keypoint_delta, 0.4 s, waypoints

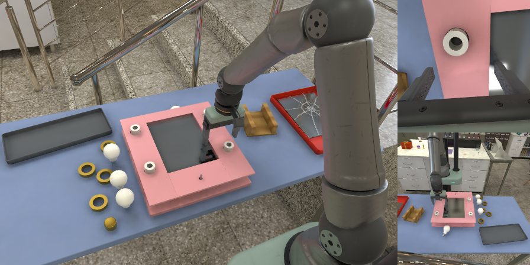R 126 696 673, 0 100 1, -92 0 -39, 93. Base. Camera 1626, 6 71 70, 100 -8 0

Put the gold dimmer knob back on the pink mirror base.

R489468490496500498504500502 B500500500
